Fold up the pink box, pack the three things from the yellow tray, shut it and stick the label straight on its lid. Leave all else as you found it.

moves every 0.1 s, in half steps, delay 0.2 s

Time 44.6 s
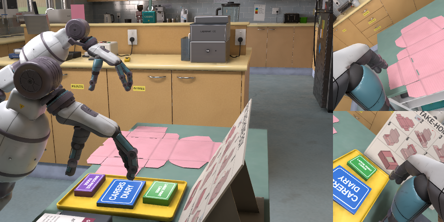C515 R462596463499600500600501493119t521486652i530630654m506630655e374633465 L447579630500600500400500507119t521514652i530370654m506370654e325583633

hold
R500496500 L500496500
R500488500e499488506 L500488500e504494497
R500476500e495474509 L500476500e506488497
R500464500e496464507 L500466500e506478497
R500456500e500458504 L500458500e505468498
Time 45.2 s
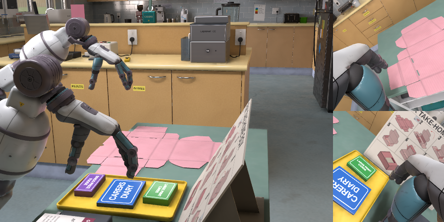C515 R462594463499600500600501493119t521486652i530630654m506630655e374632465 L447577630500600500400500507119t521514652i530370654m506370654e326583632

R500448500e503454502 L500448500501500498500e507462499
R500444500501500498500e506450501 L500442500e508458502
R500450500e502454501 L500450500e506460501
R500456500e500456500 L500456500e504462500
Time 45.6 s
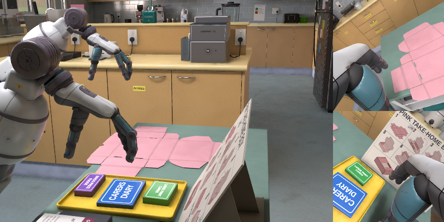C515 R462583463500600500600500493119t521486652i530630654m506630655e375623467 L447567630501600500400501507119t521514652i530370654m506370654e327576632

R502456501e500456500 L500458500e504464500
R502458501498500499500e496456500 L500458500e503464499
R500456500e496454500 L501458498498500499500e503462499
R500454500e496452500 L501454498e503462499
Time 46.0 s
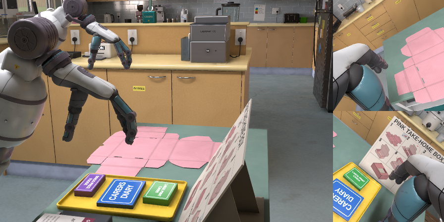C515 R462574463500600500600500493119t521486652i530630654m506630655e375613467 L447558630501600500400501507119t521514652i530370654m506370654e328568632

R500456500e493452501 L500456500e501460498
R500456500e491452500 L500456500e501460498
R500454500e491452500 L500456500e501460498
R501454498501500498500e489450499 L500454500501500498500e501458498
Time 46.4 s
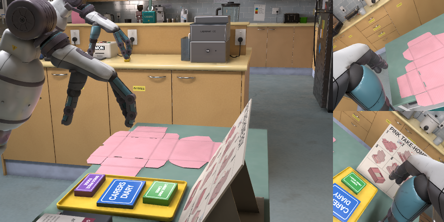C515 R462563463501600499600499493119t521486652i530630654m506630655e374603467 L448547630502600499400502507119t521514652i530370654m506370654e329559632

R501456498e487452499 L500458500e499460497
R498456499e488450498 L500456500e499460497
R497456501e488450498 L500456500e501458498
R499460502e485450498 L500460500e498458499
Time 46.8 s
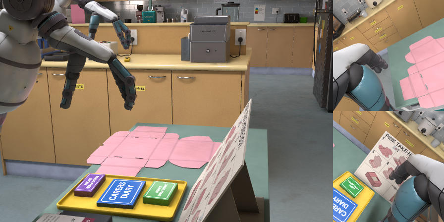C515 R462555463501600500600499493119t521486652i530630654m506630655e372592467 L448539630502600500400502507119t521514652i530370654m506370654e329551631

R500466500e481452496 L498464499e497460498
R500466500e481452496 L498464499e497460498
R498474499499500502500e477456496 L500472500e497464498
R498486499e474462497 L500484500501500503500e497470498
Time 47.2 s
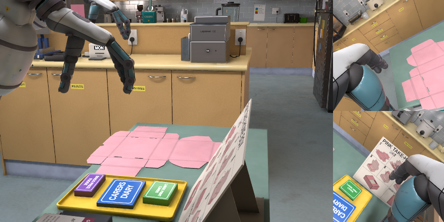C515 R462545463501600500600499493119t521486652i530630654m506630655e370581466 L447529630502600499400502507119t521514652i530370654m506370654e329542631

R500500500501500503500e479478497 L500498500e499482497
R500510500 L502506501501500503500
L502506501
hold
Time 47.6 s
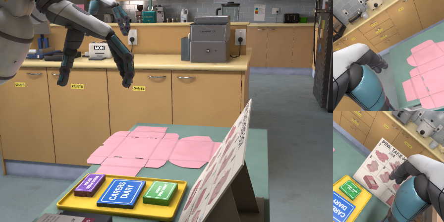C515 R462543463499600500600501493119t521486652i530630654m506630655e365574465 L447526630500600500400500507119t521514652i530370654m506370654e328535631

hold
R500494500500500500500
hold
B500502500
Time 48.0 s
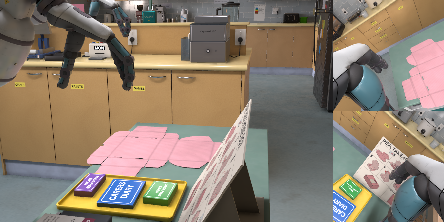C515 R462544463499600500600501493119t521486652i530630654m506630655e364574465 L447527630500600500400500507119t521514652i530370654m506370654e328535631

B501504500
R499498502 B501507499
B501510499
B501512499
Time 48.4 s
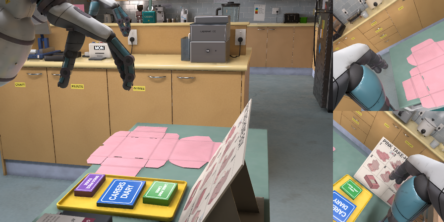C515 R462544464499600500600501493119t521486652i530630654m506630655e365574466 L447526630500600500400500507119t521514652i530370654m506370654e328535631

B502514499
B502517499
B502519499
R501498503 B503521498
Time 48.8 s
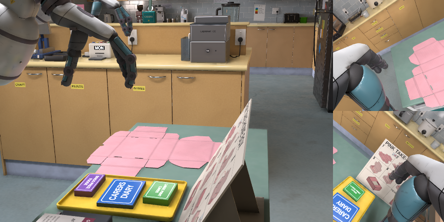C515 R463544469499600500600501492119t521486652i530630654m506630655e365574471 L449526636500600500400500507119t521514652i530370654m506370654e330535636

B503524498
B503526498
B503527498
B504529498
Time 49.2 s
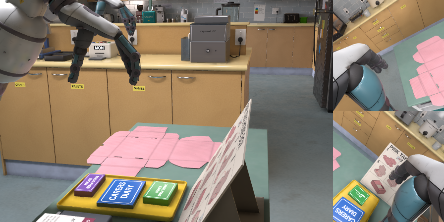C515 R465543478499600500600501492119t521486652i530630654m506630655e367574480 L452526645500600500400500508119t521514652i530370654m506370654e332535645

B504531498
B504533498
B504534497
B505535497
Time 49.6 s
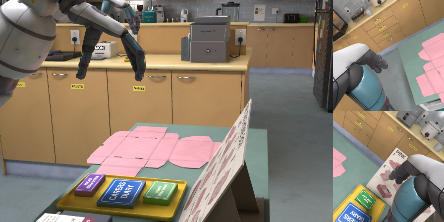C515 R467543489499600500600501491119t521486652i530630654m506630655e370574492 L456526656500600500400500508119t521514652i530370654m506370654e336535657

B505537497
B505538497
B505538497
B505539497
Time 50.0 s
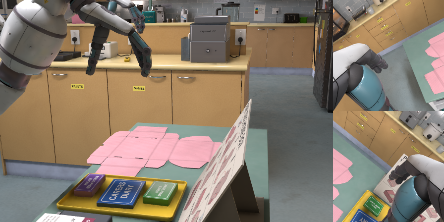C515 R471543503499600500600501490119t521486652i530630654m506630655e373574506 L460526671500600500400500509119t521514652i530370654m506370654e341535672

B505540497
B505541497
B505541497
B505540497
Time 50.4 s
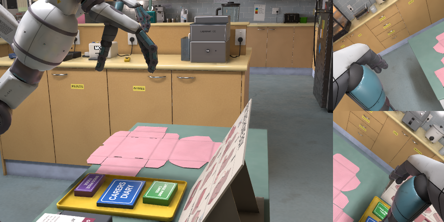C515 R475543519499600500599501489119t521486652i530630654m506630655e377574522 L466526686500600500401500510119t521514652i530370654m506370654e346535688

B505540497
B505540497
B505540497
B505540497
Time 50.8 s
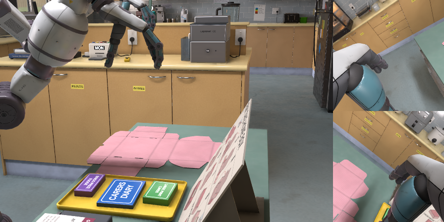C515 R478543533499600500599501489119t521486652i530630654m506630655e381574539 L470526700500600500401500511119t521514652i530370654m506370654e351535705

B505539497
B505538497
B505537497
B504536498
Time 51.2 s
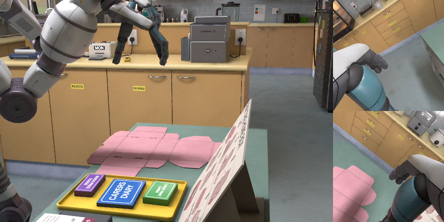C515 R482543548499600500599501488119t521486652i530630654m506630655e385574555 L476526716500600500401500512119t521514652i530370654m506370654e357535722

B504534498
B504533498
B504531497
B504529497
